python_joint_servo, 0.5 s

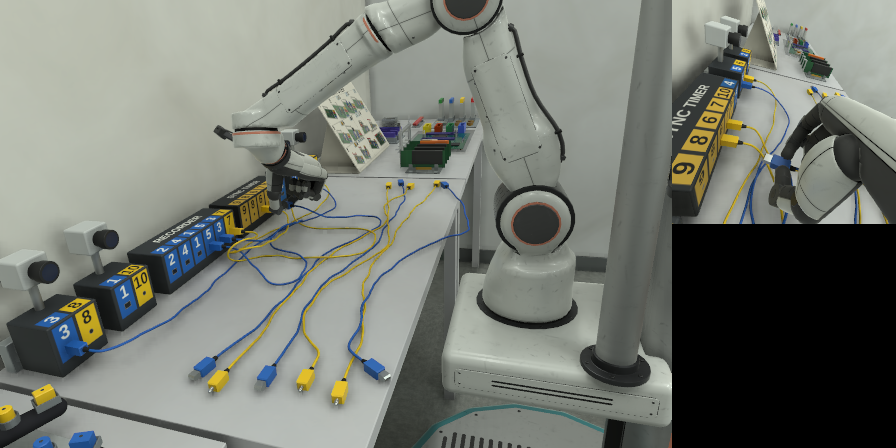R joints -6 12 110 -75 84 118, 587 -137 64, 28 -20 -94, -31 -94 11, 1, tips 24 50 154, 26 82 156, 9 64 89, -15 61 80, -31 59 72. Torso joints 344. Base. Camera 86 826 429, 35 -87 -36, -94 -34 -8
arm.servo_j([-0.097, 0.206, 1.923, -1.306, 1.461, 2.063])
arm.gripper.move(0.001)
arm.move_thumb(0.024, 0.050, 0.154)
arm.move_index(0.026, 0.082, 0.156)
arm.move_middle(0.009, 0.064, 0.089)
arm.move_ring(-0.015, 0.061, 0.080)
arm.move_little(-0.031, 0.059, 0.072)
torso.move(0.344)
base.move(0.000, 0.000, 0.000)

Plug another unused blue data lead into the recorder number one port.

arm.servo_j([-0.324, 0.242, 1.874, -1.281, 1.543, 2.068])
arm.gripper.move(0.000)
arm.move_thumb(0.026, 0.062, 0.149)
arm.move_index(0.028, 0.071, 0.151)
arm.move_little(-0.030, 0.059, 0.072)
